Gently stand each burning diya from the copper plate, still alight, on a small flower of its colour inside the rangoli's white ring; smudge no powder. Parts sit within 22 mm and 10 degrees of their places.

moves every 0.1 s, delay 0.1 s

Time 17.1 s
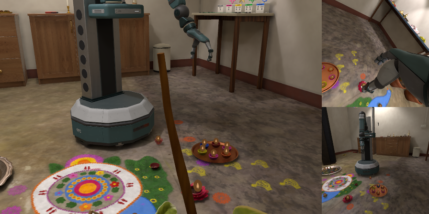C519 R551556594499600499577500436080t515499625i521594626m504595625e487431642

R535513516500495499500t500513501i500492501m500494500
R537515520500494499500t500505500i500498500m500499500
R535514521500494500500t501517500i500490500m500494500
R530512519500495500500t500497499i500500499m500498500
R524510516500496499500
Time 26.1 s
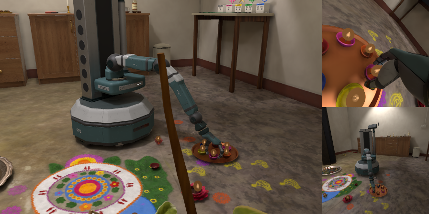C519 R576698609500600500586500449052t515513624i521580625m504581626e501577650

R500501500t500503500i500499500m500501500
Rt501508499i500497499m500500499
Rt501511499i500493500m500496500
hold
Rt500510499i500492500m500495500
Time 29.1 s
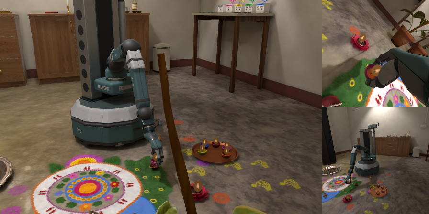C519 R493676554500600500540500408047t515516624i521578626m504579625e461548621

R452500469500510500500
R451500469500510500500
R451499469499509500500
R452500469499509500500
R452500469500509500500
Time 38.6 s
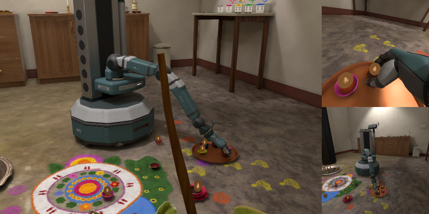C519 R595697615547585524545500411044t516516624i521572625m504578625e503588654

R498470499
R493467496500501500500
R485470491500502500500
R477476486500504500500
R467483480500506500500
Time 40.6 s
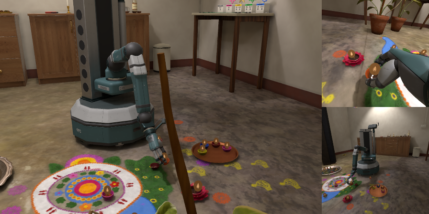C519 R502677556553584491483500402044t516516624i521571625m504578626e464552621

R440500464500512501500
R439500464500512500500
R439500464500512500500
R439500464500512500500
R440500464499511500500
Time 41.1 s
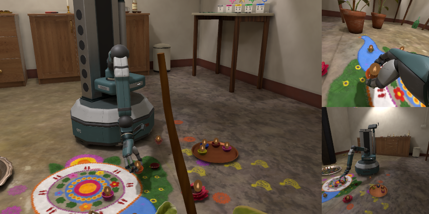C519 R471677537549585480461501408044t514516624i521571625m504578626e447555614

R441500465499510501500
R443499466500510501500
R446499468500509500500
R450500471500509500500
R453501473500508500500
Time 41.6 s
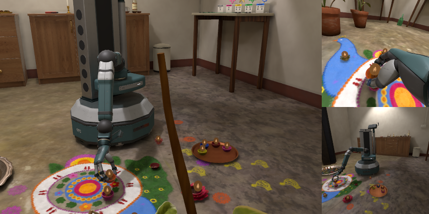C519 R441677518544585471445500417044t514516624i521571625m504578626e431561610

R456504475499507500500
R461509478499506501500
R467515481500504501500
R474521485500504500500
R482525491
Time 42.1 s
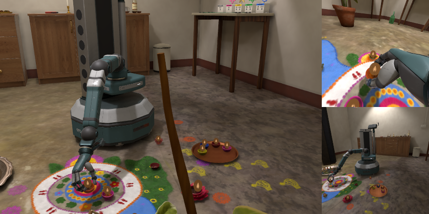C519 R422682506541585467436501423044t514516624i521571625m504578626e421573608

R490526496
R496524498
R498522499
R499518500499500500500
R499514501t501510499m501490498
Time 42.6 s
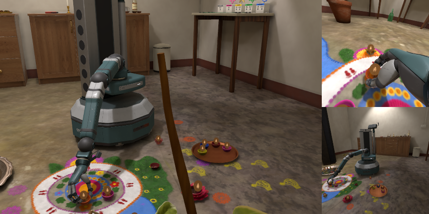C519 R418694504540585466435501424044t514516624i521571625m504578626e419590609

R499509500
R500507500
R500503500t500505499m500495499
R500502500t499500500i500501500m500501500
Rt499498500i500502500m500503500
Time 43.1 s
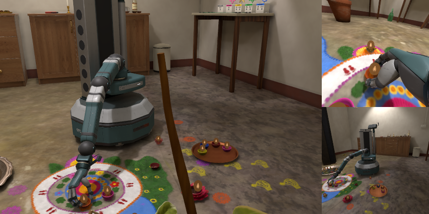C519 R418698504540585465435500424044t515516624i521571625m504578626e419596610

Rt499496500i500505500m500505500
Rt500492500i500513501m500508500
Rt500494500i500514500
Ri500511500m500503500
Ri500503500m500499500
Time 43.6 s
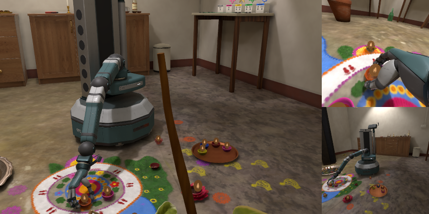C519 R418699504540585465435500424062t515508624i521585625m504587626e419596610

hold
hold
Ri500499500
hold
hold
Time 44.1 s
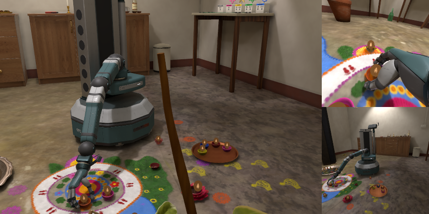C519 R418699504540585465435500424062t515508624i521586625m504585626e419596610

hold
hold
hold
hold
R500493500
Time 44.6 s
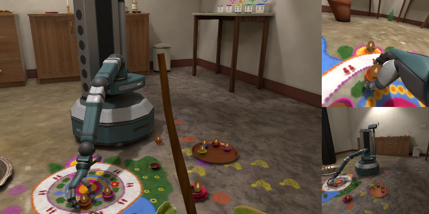C519 R418699504540585465435500424062t515508624i521585625m504585626e419596610

R500484500t501497500i500503500m500503499
R501472501501500500500
R503464503m500503500
R510462506501498500500t500499500
R519467512501496501500
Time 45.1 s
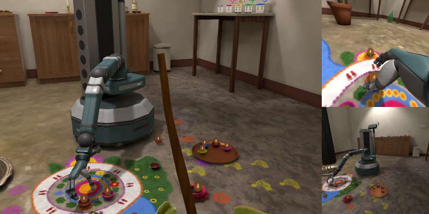C519 R419686504540585466435500424068t515505624i521588625m504588625e419583608

R531476521501494502500
R541484528502492502500
R549492533503490503500
R553497535503488503500
R555500536502487504500
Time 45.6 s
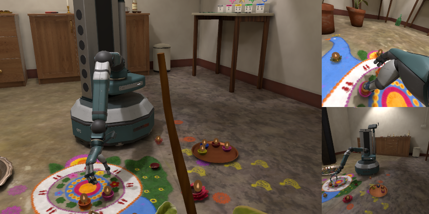C519 R438676519541587474447500415068t515505624i521588625m504589625e427562610

R556500537502486504500
R556500537503486504500
R556499536502486504500
R557499536502485504500
R556500537502484505500
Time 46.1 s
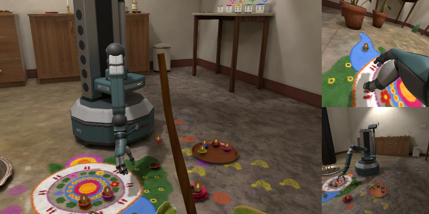C519 R466676539539591487470500405068t515505624i521588625m504589625e442552614

R556500537501483505500
R556500537501483505500
R557499537501482505500
R557499538501482505500
R557499538500482505500
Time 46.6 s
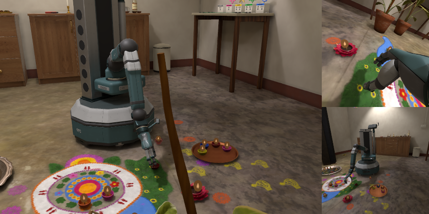C519 R495676559532595500502500400068t515505624i521588625m504589625e458548620

R556499538499481505500
R556499538499481505500
R556499538499481505500
R556499539499481505500
R556500539498481505500
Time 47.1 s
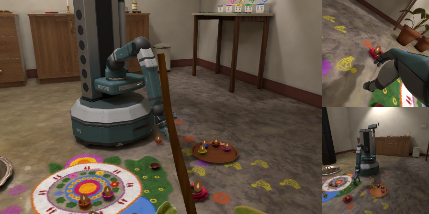C519 R521676577522597507533500406068t515505624i521588625m504589625e474546630

R556500539498481504500
R557499539497481504500
R556499540497481503500
R555500540497482503500
R555500540497482503500
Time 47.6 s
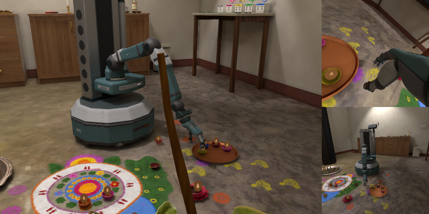C519 R552676600509599508567500426068t515505624i521588625m504589625e488548642

R554499539497483503500
R554499540497484502500
R553499539497485502500
R549500536497486501500
R546500534497487501500
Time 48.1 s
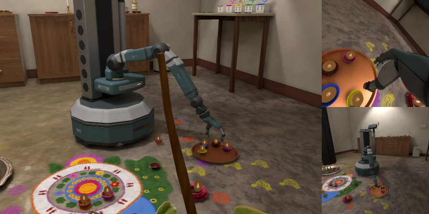C519 R581675620502600504586500449068t515505624i521588625m504589625e500556655

R539502529498490500500
R533504525498492500500
R525507519499494500500
R519508514499496500500
R511508509499497500500
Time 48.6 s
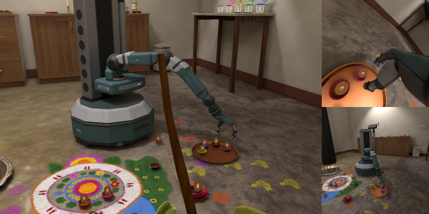C519 R598678633500600501593500464068t515505624i521588625m504589625e506567663

R505507504
R502504501
hold
hold
hold
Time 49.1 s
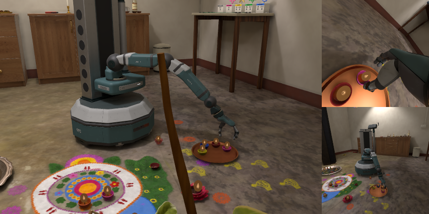C519 R600680634500600500594500466068t515505624i521588625m504589625e507572664

R500505500
R500512499
R500520499
R500526499500500499500
R500527500
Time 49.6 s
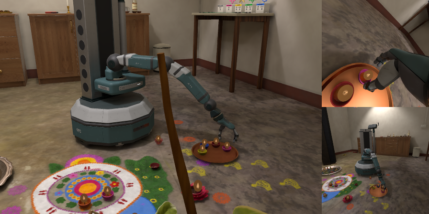C519 R600686634500600500594500466068t515505624i521588625m504589625e508577664

R500524500
R500519500
R500515500t500507500i500494500m500494500
R500509500t500513500i500488500m500488500
R500506500t500513500i500488500m500488500
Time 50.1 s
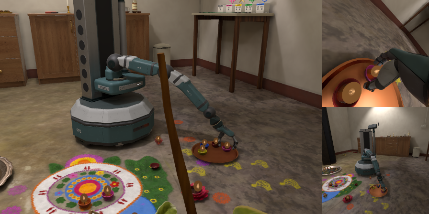C519 R600697634500600500594500466062t515508624i521585625m504586626e507589664

Rt500501500i500499500m500500499
Rt500503500i500499500m500501500
Rt500507499i500497499m500499499
Rt500511499i500493499m500496499
hold
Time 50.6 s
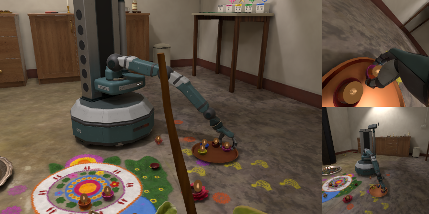C519 R600698634501600500594499466048t515516624i521578625m504580625e507591664

Rt501510499i500493500m500495500
R500498500
R500494500m501495500
R500487500500500501500t500510499
R500478499
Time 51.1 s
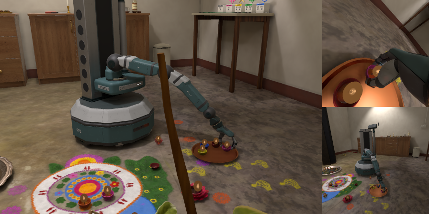C519 R600697634501600500594499466046t516517624i522577626m504579626e507590664

R499471499
R494467498
R487469496500501500500
R479473493500502500500
R468481489500504500500
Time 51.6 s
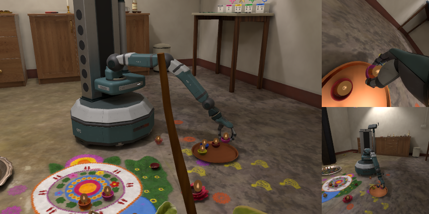C519 R597681633500600500594499465046t515517624i522577626m504579626e507572663

R457487486500505501500
R448493483500506501500
R442497481500507501500
R439500480500508501500
R438501479500509501500
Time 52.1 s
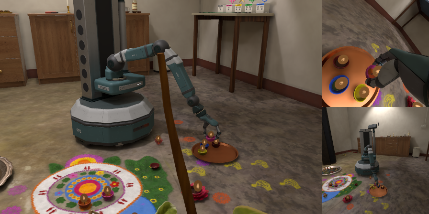C519 R571676624500600500589499455046t515517624i522577626m504579626e500552658

R437501479500510501500
R437501479500510501500
R437501478500510501500
R437500478500511501500
R438500478500512501500
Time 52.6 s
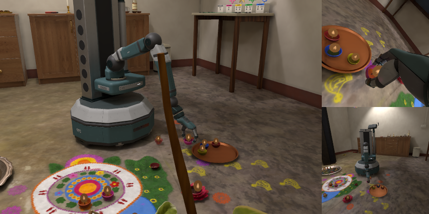C519 R537677614500600500580500439046t515517624i522577626m504579626e489542648

R437501478500513501500
R438501478500513501500
R440500479500513501500
R446500481500512500500
R455500484500511500500
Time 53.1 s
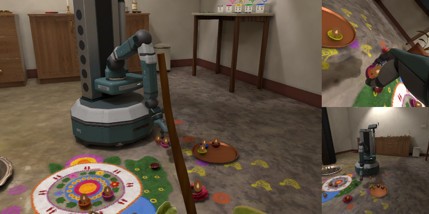C519 R506677604500600500563500422046t515517624i522577626m504579626e476537637

R466501488500508501500
R477500491500505501500
R487500494
R494500497500501500500t501510499i499494499m500495499
hold
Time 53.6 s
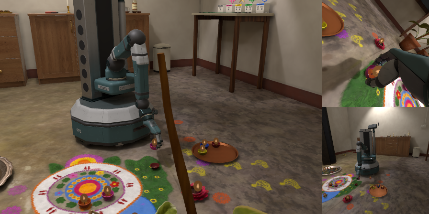C519 R493677599500600500554500416046t515517624i522577626m504579626e467537631

R499500500500500500500
hold
hold
hold
R495499499500501500500
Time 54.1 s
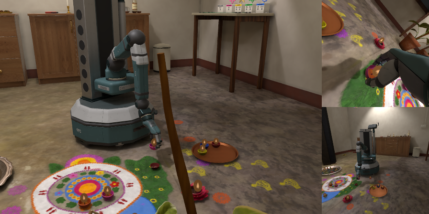C519 R492677599500600500554500416046t516516625i521576625m504579625e467537631

R488499498500503500500
R479499494500506500500
R469500490500508500500
R457500486500511500500
R447500483500514500500
